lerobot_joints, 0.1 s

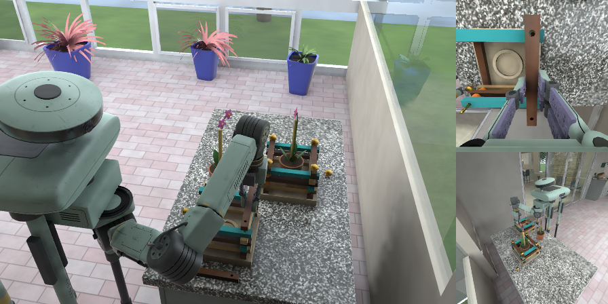R joints 44 114 -58 102 -57 112 -17, 607 98 168, 0 0 -100, 100 -2 0, 19. Torso joints 611. Base. Camera 688 -748 967, -14 80 -59, 99 17 0
{"j1.pos": 44.1, "j2.pos": 114.1, "j3.pos": -58.5, "j4.pos": 102.2, "j5.pos": -57.1, "j6.pos": 112.4, "j7.pos": -17.1, "grip.pos": 16, "t1.pos": 611.0, "forward.pos": 0.0, "left.pos": 0.0, "turn_left.pos": 0.0}

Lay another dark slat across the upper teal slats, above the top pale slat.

{"j1.pos": 45.0, "j2.pos": 114.7, "j3.pos": -59.3, "j4.pos": 103.1, "j5.pos": -56.7, "j6.pos": 111.0, "j7.pos": -17.6, "grip.pos": 0, "t1.pos": 610.5, "forward.pos": 0.0, "left.pos": 0.2, "turn_left.pos": 0.0}
